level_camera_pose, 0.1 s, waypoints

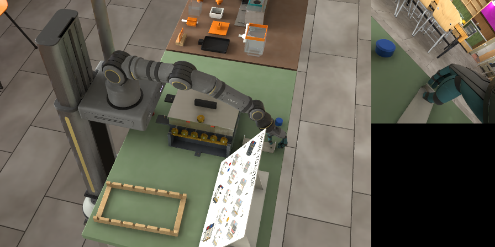R 324 1435 1085, -5 100 1, 97 6 -25, 21, tips 13 23 104, 18 56 105, 4 56 106. Base. Camera 1458, -2 77 64, 100 3 0
R581859521495600501597506475021t500500500i500500500m500500500 B500500500

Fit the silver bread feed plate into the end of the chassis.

R581860521495600501597505474021
